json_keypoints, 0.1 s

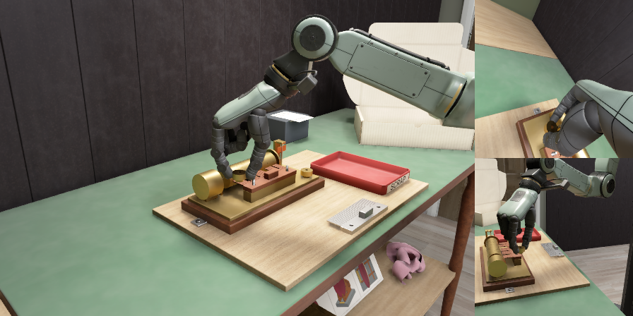R 460 430 114, 0 0 -100, 56 83 0, 9, tips 19 37 149, 21 76 149, 8 54 76, -13 51 67. Camera -153 732 386, 85 -41 -34, -44 -90 0
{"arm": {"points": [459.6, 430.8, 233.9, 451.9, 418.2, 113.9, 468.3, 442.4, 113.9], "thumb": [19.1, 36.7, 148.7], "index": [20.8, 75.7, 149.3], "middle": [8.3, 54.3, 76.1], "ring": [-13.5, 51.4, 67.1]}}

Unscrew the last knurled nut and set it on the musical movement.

{"arm": {"points": [452.5, 446.1, 210.8, 447.1, 437.6, 90.8, 457.2, 454.8, 90.8], "thumb": [20.1, 45.7, 146.6], "index": [21.8, 67.3, 146.9], "middle": [8.2, 53.5, 76.6], "ring": [-13.5, 51.4, 67.0]}}
